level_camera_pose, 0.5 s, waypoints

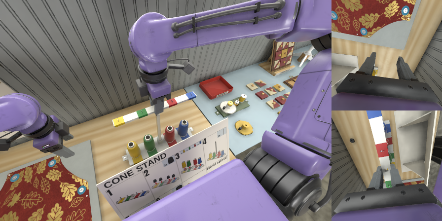R -29 340 264, 0 100 0, 42 0 -91, 23. L -349 464 183, 0 100 0, -42 0 91, 59. Base. Head -25 54. Camera 636, 0 81 59, 100 0 0
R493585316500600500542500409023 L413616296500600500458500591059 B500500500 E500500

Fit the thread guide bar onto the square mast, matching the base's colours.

R493589316500600500542500409000
